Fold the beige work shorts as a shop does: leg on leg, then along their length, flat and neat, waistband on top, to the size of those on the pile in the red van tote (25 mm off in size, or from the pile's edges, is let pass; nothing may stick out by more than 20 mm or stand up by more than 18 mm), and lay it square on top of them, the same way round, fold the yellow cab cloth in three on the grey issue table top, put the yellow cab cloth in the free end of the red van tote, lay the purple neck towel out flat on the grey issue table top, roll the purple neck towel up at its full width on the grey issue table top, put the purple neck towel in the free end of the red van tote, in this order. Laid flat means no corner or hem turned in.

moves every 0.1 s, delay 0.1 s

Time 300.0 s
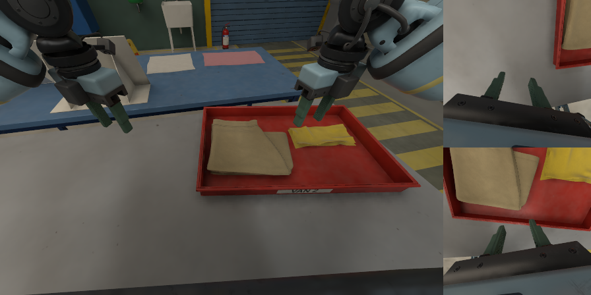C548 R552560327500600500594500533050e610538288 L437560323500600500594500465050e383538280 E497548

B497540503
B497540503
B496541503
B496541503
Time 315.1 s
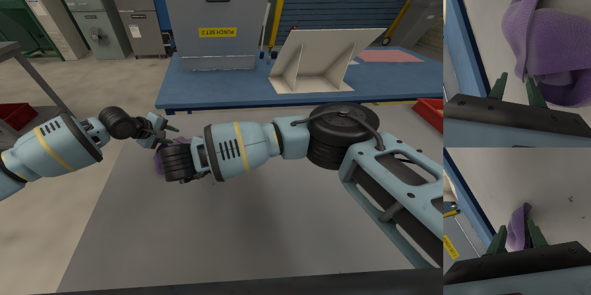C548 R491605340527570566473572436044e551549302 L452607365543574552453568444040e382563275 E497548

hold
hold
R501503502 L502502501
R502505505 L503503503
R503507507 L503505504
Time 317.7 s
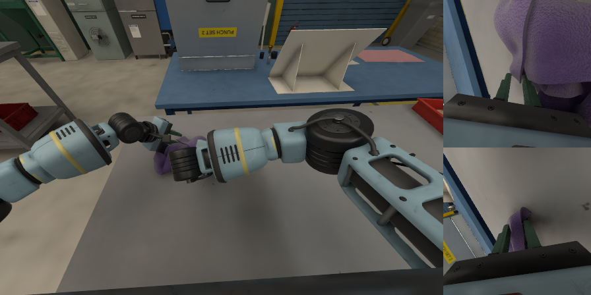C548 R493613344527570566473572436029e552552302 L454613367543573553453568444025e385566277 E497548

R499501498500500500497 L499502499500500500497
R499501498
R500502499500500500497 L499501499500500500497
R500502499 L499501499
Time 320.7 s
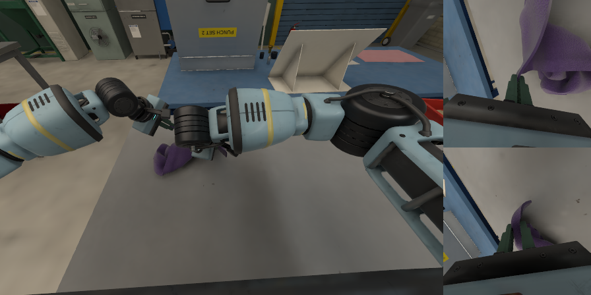C548 R495592342517582555476557422016e561541304 L453592363529584547456555428003e386554281 E497548

R510478503492497503500 L500477492494491503500
R510480503493497502500 L499480493495492503500e505482506
R509484503494498501500 L500485493495494503500
R507488502495498501500 L500488494496495502500
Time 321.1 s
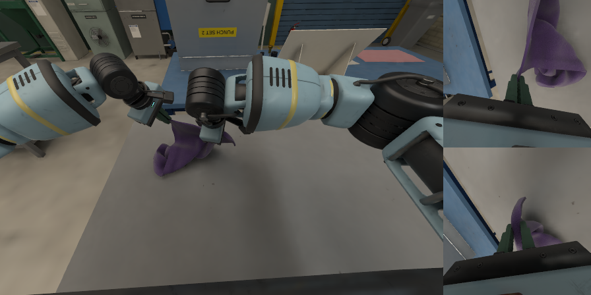C548 R500583343512588545478547415016e568536303 L453583359519589542463546419003e388547283 E497548

R504494501 L499493497
hold
R500500500
hold
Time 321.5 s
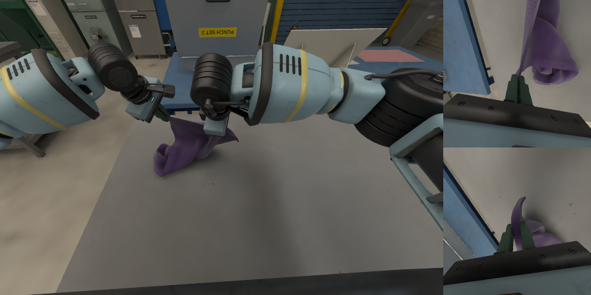C548 R501581343510590542479544413016e571535303 L453580358517590541466544417003e389544284 E497548

hold
hold
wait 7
R502493500500499500500 L502494498500498500500
R505486500501498500500 L505488495501496500500
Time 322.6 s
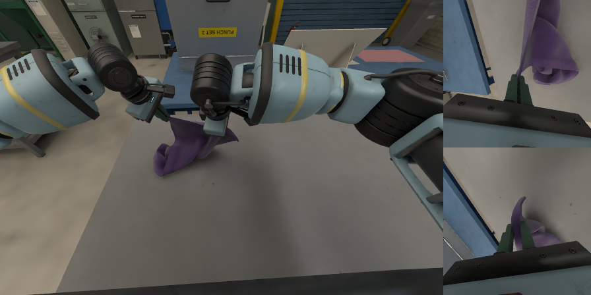C548 R501581343510590543479544413016e571535303 L453580358517590541466544417003e389544284 E497548

R507481500502497500500 L507482493502495500500
R507478500502496499500 L507480492502495500500
R507474500503496499500 L507476492502494499500
R508472500503496499500 L507474490502493499500
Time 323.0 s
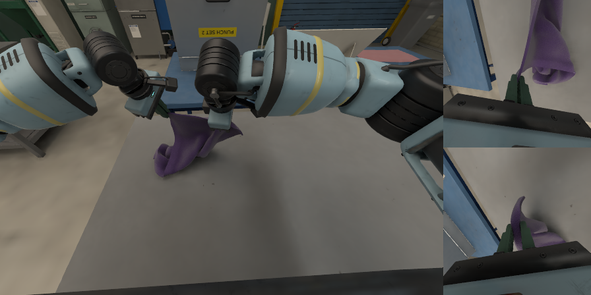C548 R503573343509589545483546413016e574531302 L455574355514589544471546416003e389541285 E497548

R508470499503496500500 L508471489503493499500
R508467498503495500500 L508469489503492499500
R507466498504495499500 L507467489503492499500
R506465498505495499500 L506465489504492499500e505479501
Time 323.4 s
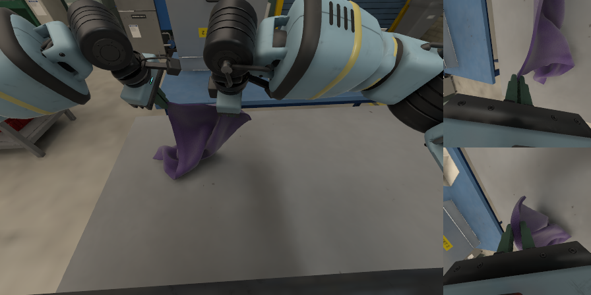C548 R507560343506587549488550414016e578525300 L458561351510587549481550415003e391536285 E497548

R505464499505496500500 L504464489505493499500
R505463498506496500500 L504464489506494500500
R504463498507496500500 L504464490506495500500
R504463499507497500500 L504463491507495500500
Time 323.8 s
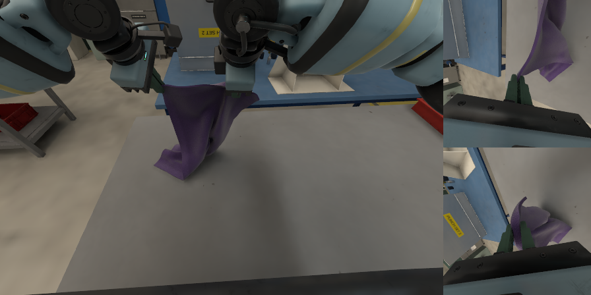C548 R509545342503583556495556418016e581518298 L460546346506583556491556418003e392528286 E497548

R504465499506497500500 L503463491507495500500
R503466498506497500500 L502464491506495500500
R502467498506497500500 L502466492506496500500
R502470499506498500500 L502468493506496500500e504481496
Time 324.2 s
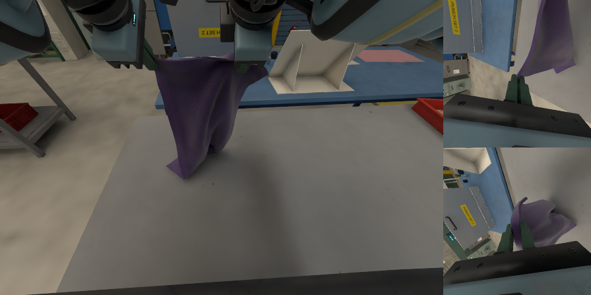C548 R511530341500577564499564423016e583511295 L461531342502577564497564423003e395520285 E497548

R501473499505498500500e502485493 L502471494506496499500e504481495
R501475498505498500500 L502474495505497499500
R501479498504498500500 L501478496504498500500
R501485499503498500500 L501483497503498500500
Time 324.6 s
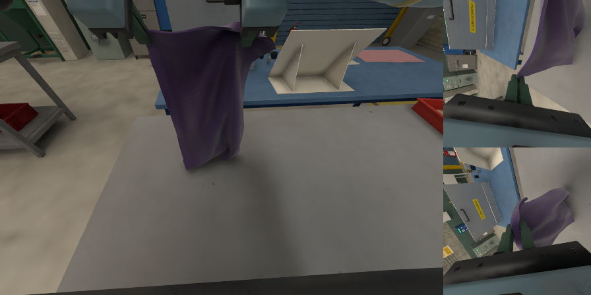C548 R511518340498571570501570429016e584505292 L462518339499571570501570429003e397513284 E497548

R500491500 L501490498
hold
hold
hold
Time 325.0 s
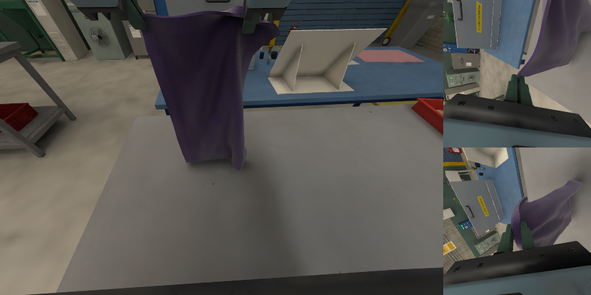C548 R512513340497569572502572431016e584503291 L463513338498570572503572430003e398510283 E497548

hold
hold
hold
hold
